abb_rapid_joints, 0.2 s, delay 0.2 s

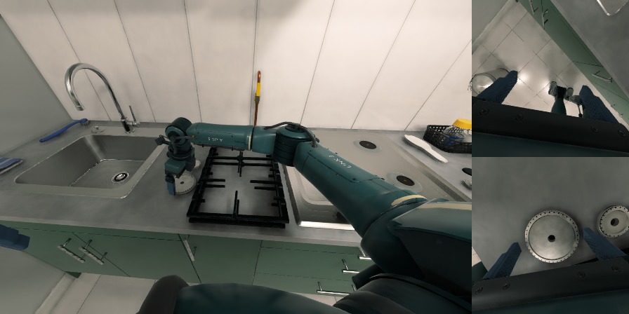R joints 81 11 -85 69 -99 78 2, 555 14 35, 12 18 -98, 83 -56 0, 110. L joints 86 83 -64 132 -87 100 57, 344 331 174, 21 4 -98, 14 -99 -1, 110. Torso joints 411. Base. Head -21 38. Camera 110 -30 452, 74 -28 -62, -35 -94 0
T_ROB_R: MoveAbsJ [81.4,10.7,-85.3,69.2,-99.4,77.5,2.5], vmax, fine, tool0;
T_ROB_R: g_MoveTo 110.0;
T_ROB_L: MoveAbsJ [85.6,82.9,-64.5,132.4,-86.9,100.0,57.2], vmax, fine, tool0;
T_ROB_L: g_MoveTo 110.0;
Set_torso [411.3];
Set_base [0.0,0.0,0.0];
Set_head [-20.7,38.1];

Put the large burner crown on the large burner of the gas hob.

T_ROB_R: MoveAbsJ [79.6,10.6,-86.2,68.4,-100.5,75.7,2.0], vmax, fine, tool0;
